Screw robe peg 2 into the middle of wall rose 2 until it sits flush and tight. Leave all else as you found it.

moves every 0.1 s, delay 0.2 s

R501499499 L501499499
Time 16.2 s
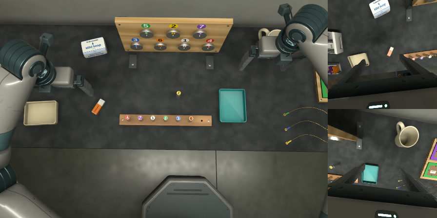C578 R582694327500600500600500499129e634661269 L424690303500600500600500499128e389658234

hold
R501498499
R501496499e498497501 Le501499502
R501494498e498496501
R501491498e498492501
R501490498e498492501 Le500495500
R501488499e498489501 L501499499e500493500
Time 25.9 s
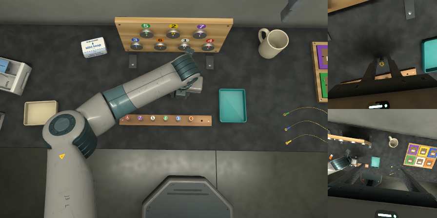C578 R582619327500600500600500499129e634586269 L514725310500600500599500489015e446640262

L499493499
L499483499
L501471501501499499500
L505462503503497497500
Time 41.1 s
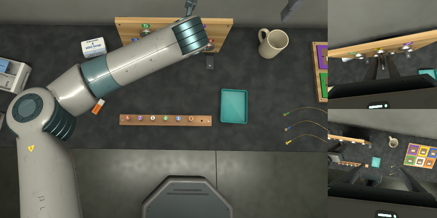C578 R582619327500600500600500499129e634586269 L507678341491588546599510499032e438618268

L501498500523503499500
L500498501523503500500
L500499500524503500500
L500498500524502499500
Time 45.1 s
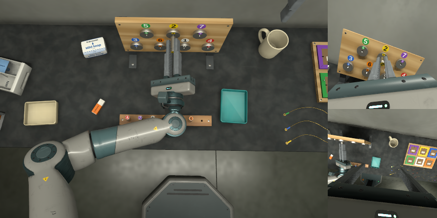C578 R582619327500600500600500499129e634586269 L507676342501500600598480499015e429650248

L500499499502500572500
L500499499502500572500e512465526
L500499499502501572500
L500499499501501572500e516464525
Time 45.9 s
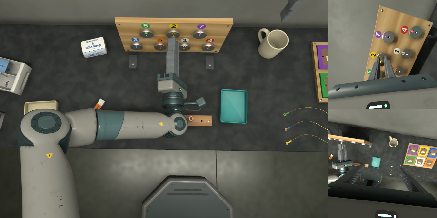C578 R582619327500600500600500499129e634586269 L507676342501500600510599500015e437628264

L500499499501501572500
L500499499501501571500e535463520
L500499499501500571500
L500498499501500571500
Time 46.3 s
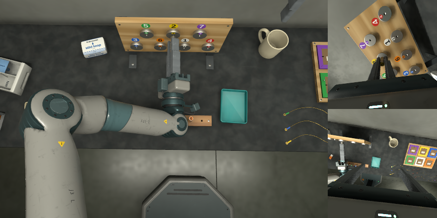C578 R582619327500600500600500499129e634586269 L507676342501500600441581501015e446616271

L500498499501500569500e526479509
L500498499501500567500e513489504
L499498499501500565500e507494502
L499498499501500565500e500500500
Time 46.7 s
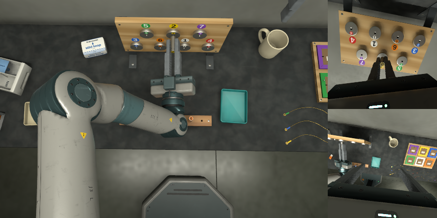C578 R582619327500600500600500499129e634586269 L507676342501500600401512501015e456607275

L499498499501500565500e500500500
L500498499501500565500e500500500
L500498499501500565500e500501500
L500498499501499565500e500501500
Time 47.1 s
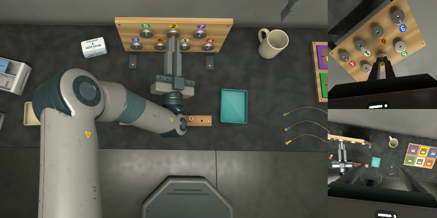C578 R583619327500600500600500499129e635586269 L507676342502500600420440501015e457607275

L500498499501499564500e501501500
L500498499501499564500e498504499
L500498499501500558500e492508497
L500498499501500540500
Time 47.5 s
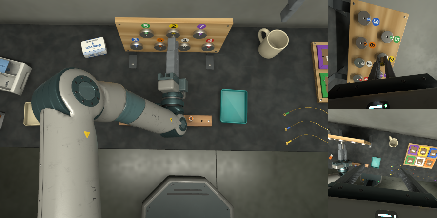C578 R582619327500600500600500499129e634586269 L507676343502500600483402500015e456607275

hold
hold
hold
hold
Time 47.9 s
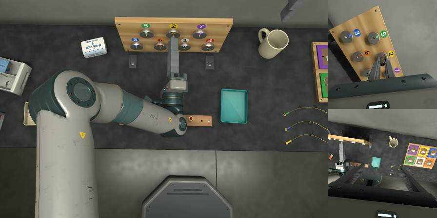C578 R582619327500600500600500499129e635586269 L507676343502500600526404500015e455608275

L501499499500500480510e470530487
L501499499499500459500e449555474
L497501499499499441500
L495499499500500435500
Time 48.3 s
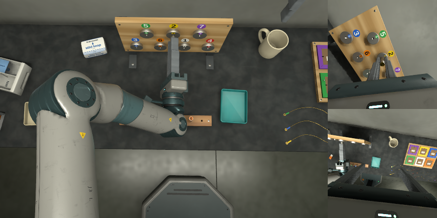C578 R583619327500600500600500499129e634586269 L508676343502500600517401500025e447615272

L497498499500500432500
L499499498500501431500
L500499498500501431500
L500499498500500432500
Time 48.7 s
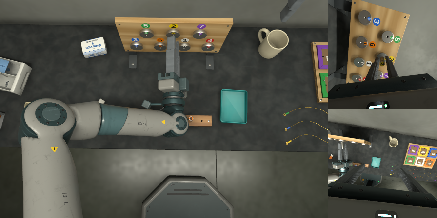C578 R582619327500600500600500499129e634586269 L507676343501501600437423501025e435631262

L500499499499500432500e490532477
L499499499499500432500
L499499499500500431500e494529478
L500500498500500431500
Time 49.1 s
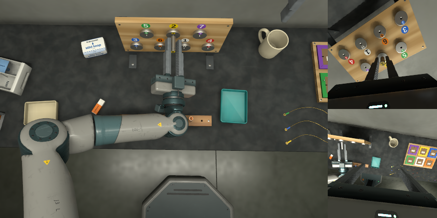C578 R582619327500600500600500499129e634586269 L507676343501501600402482501025e431642254

L500499498500500431500
L500499498500500432500e500529477
L500499498499500432500
L500499499499500432500
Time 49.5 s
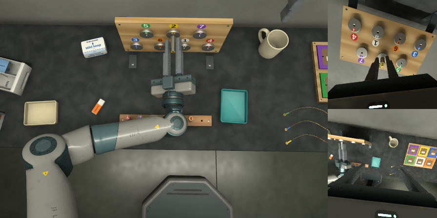C578 R582619327500600500600500499129e634586269 L507676343501501600419558500025e430653246

L500499499499500431500e505528477
L500498499500500431500
L500498499500500431500e509527477
L500499498499500431500
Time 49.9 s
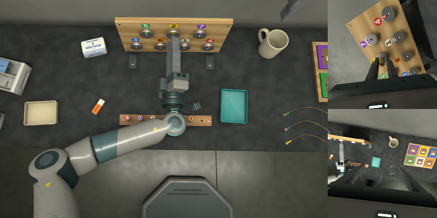C578 R582619327500600500600500499129e634586269 L507676343501501600485599499025e431662238

L500499498499500432500e513526476
L500499498499500432500
L500498499499499432500e518526476
L500499499499500431500
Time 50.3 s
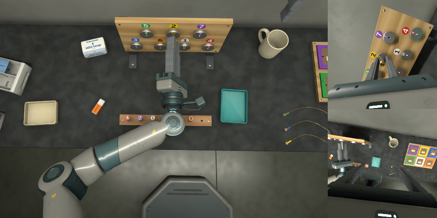C578 R582619327500600500600500499129e634586269 L507676343502501600561579499025e434671229

L499499499499500431500e522525474
L500499498499500432500
L499498498499499434500e527523475
L500499498499499442475
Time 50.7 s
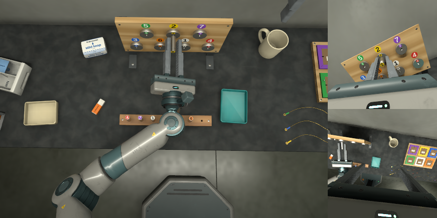C578 R582619327500600500600500499129e634586269 L507676343502500600599511498025e441680220

L499499499500500478500
L500499499501500519500e492492510
L500499499502500552500
L500499499502500566500e474474531
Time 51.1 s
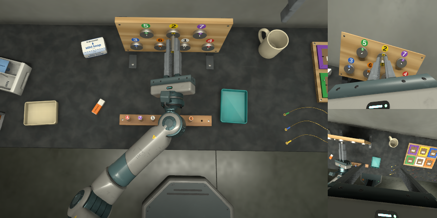C578 R582619326500600500600500499129e634586269 L507676343502500600592460499015e446684215

L500499499502500571500
L500499499502501572500e478471532
L500499499502501572500
L500499499502501572500e483470531
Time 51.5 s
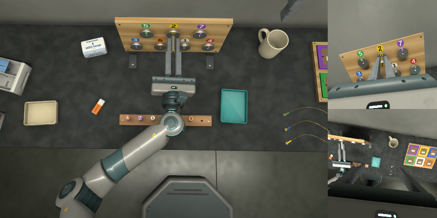C578 R582619327500600500600500499129e634586269 L507676343501500600595531499015e437676225

L500499499502501572500
L500499499501501572500e488469531
L500499499501501572500
L500499499501501572500e492468529
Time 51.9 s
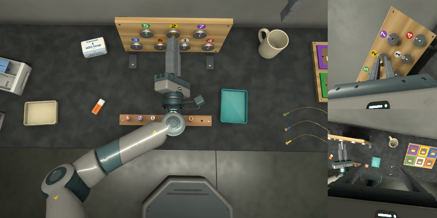C578 R582619327500600500600500499129e634586269 L507676343501500600531595500015e432667234

L500499499501501572500
L500499499501501571500e496468527
L500499499501501571500
L500498499501501571500e500467527
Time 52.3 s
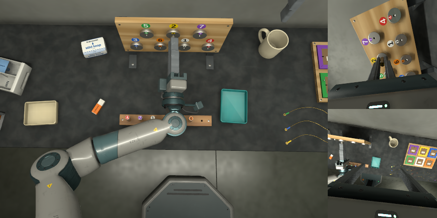C578 R582619327500600500600500499129e634586269 L507676343501500600450586500015e430657243

L500498499501500571500
L500498499501500571500e505466527
L500498499501500571500
L500498499501500572500
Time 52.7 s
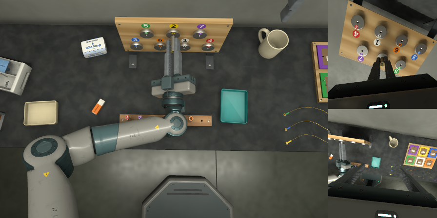C578 R582619327500600500600500499129e634586269 L507676343501500600402521501015e430646251

L500498499501500572500e512466525
L500498499501500571500
L500498499501500571500e517463525
L500498499501500571500
